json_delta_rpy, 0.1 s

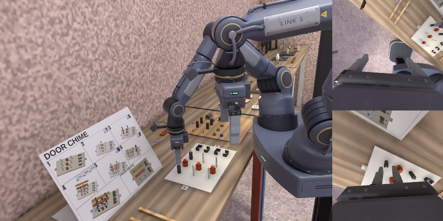R 486 -30 65, 0 0 -100, 1 -100 0, 25. L 350 304 358, 0 0 -100, 0 -100 0, 110. Base. Camera 464 883 651, 5 -92 -38, -100 -2 -9

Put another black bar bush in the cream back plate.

{"right": {"position": {"x": -7.5, "y": -18.9, "z": 5.3}, "grip": 0.27}}
